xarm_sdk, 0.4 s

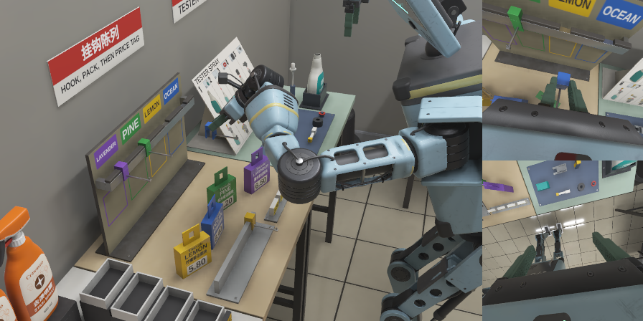R 357 -243 445, 0 0 -100, 0 -100 0, 110. L 647 166 271, 70 0 -71, 0 -100 -1, 23. Base. Camera 127 1355 997, 29 -78 -55, -94 -34 -2
right.set_servo_cartesian([357.0, -243.3, 444.7, 179.9, 0.1, 0.0])
right.set_gripper_position(850)
left.set_servo_cartesian([646.8, 166.4, 270.7, -179.5, -44.6, -0.5])
left.set_gripper_position(175)
base.move(0.0, 0.0, 0.0)

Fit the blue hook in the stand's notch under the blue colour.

right.set_servo_cartesian([356.9, -243.4, 445.3, 180.0, 0.0, 0.0])
left.set_servo_cartesian([701.6, 89.8, 311.7, -179.6, -44.9, -0.5])
left.set_gripper_position(0)
base.move(0.0, 0.1, 0.0)
